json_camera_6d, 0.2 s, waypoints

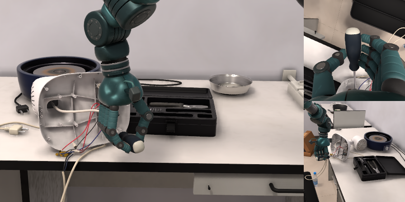R -50 82 1039, 17 95 25, -90 25 -35, 24, tips 0 -23 145, 35 19 146, 12 19 146, -12 18 146, -35 16 146. Camera 510, 2 -94 -33
{"arm": {"position": [-0.050, 0.082, 1.039], "rotation": [0.397, 0.166, -0.903, -0.903, 0.248, -0.352], "gripper": 0.024, "thumb": [0.000, -0.023, 0.145], "index": [0.035, 0.019, 0.146], "middle": [0.012, 0.019, 0.146], "ring": [-0.012, 0.018, 0.146], "little": [-0.035, 0.016, 0.146]}}

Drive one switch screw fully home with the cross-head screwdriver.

{"arm": {"position": [-0.049, 0.081, 1.041], "rotation": [0.398, 0.167, -0.902, -0.916, 0.127, -0.381], "gripper": 0.009, "thumb": [0.000, 0.004, 0.133], "index": [0.035, 0.006, 0.142], "middle": [0.012, 0.005, 0.140], "ring": [-0.012, 0.008, 0.142], "little": [-0.035, 0.005, 0.143]}}
